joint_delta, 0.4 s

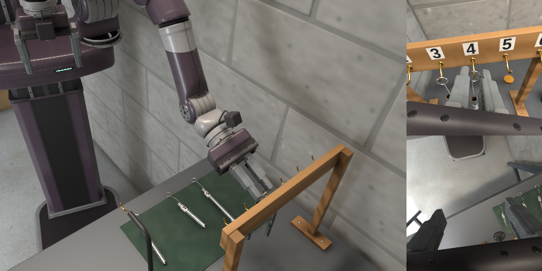R joints -48 3 13 109 0 55 48, 282 53 378, 0 0 -100, 0 100 0, 94. L joints 17 52 14 85 0 -41 163, 687 384 261, 90 28 -35, 18 -94 -28, 19. Torso joints 859. Base. Camera 1062 65 810, -68 33 -66, 38 92 6

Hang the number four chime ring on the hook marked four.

L499514500487501499500496 B500500500
